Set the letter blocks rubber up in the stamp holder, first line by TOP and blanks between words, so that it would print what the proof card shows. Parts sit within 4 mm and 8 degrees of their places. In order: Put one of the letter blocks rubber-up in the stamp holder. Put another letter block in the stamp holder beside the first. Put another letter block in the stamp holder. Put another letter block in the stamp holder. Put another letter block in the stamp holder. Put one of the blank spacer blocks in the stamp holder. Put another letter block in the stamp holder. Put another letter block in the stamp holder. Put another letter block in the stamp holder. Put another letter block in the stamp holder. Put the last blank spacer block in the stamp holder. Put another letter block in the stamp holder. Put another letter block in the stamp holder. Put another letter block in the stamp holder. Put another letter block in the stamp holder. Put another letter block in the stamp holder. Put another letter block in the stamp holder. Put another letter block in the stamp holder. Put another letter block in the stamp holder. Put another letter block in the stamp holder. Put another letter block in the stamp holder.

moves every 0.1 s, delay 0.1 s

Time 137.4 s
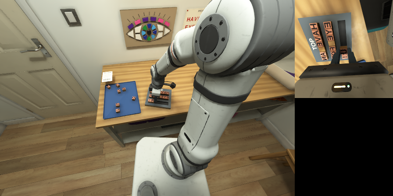C554 R515645349500600500483500402023e533519286

hold
R500506500
R500513500
R499515500
R499513500
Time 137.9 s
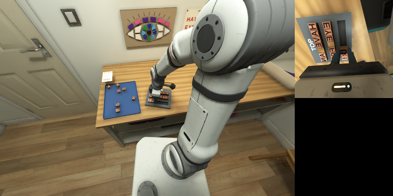C554 R515647349500600500483500401023e532520289

R499510500
R499508500500500500510
R499504500500500500509
R500501500
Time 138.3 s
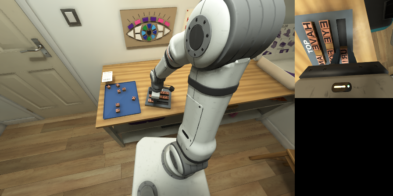C554 R515652349500600500483500401023e531521292

hold
hold
hold
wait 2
R500494500
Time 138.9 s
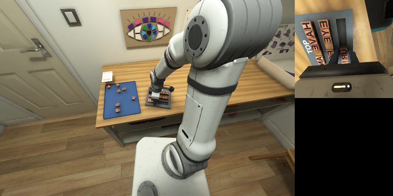C554 R515652349500600500483500401032e531521293

R499487500
R494480501
R485477503
R470480506
